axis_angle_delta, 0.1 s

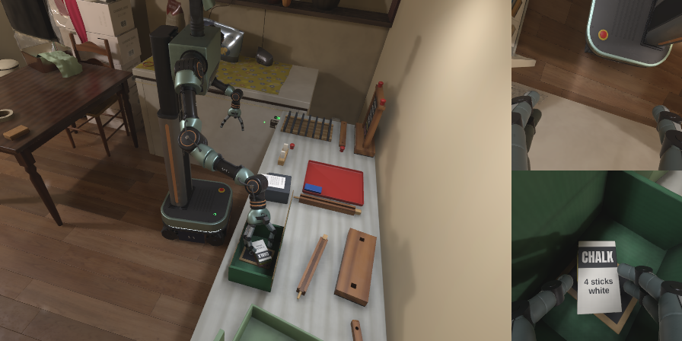R 470 -773 880, 19 -53 -83, -88 -47 10, 55, tips 0 -37 145, 12 32 146, -12 40 147. L 180 321 678, -9 -10 -99, -98 -18 11, 126, tips 0 75 145, 12 -74 147, -12 -74 147. Base. Camera 452 -1456 1831, -3 76 -65, 99 11 8

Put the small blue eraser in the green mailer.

right position: 0.0 0.0 0.0; gripper: 6.2; thumb: 0.0 -0.4 0.0; index: 0.0 0.7 0.0; middle: 0.0 0.0 0.0
left position: 0.0 0.0 0.0
base: 0.0 0.0 0.0
